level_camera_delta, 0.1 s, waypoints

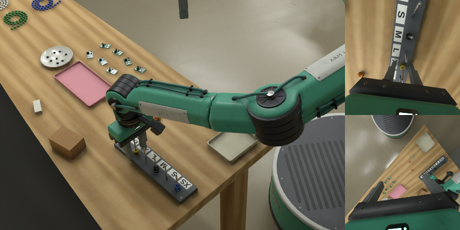R -34 758 1092, 0 100 0, 9 0 -100, 110. L -173 1073 883, 0 100 1, -74 1 -67, 36. Camera 1104, -5 73 68, 100 7 0

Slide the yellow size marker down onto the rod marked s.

R500500500500500500500 L500497500500500500464
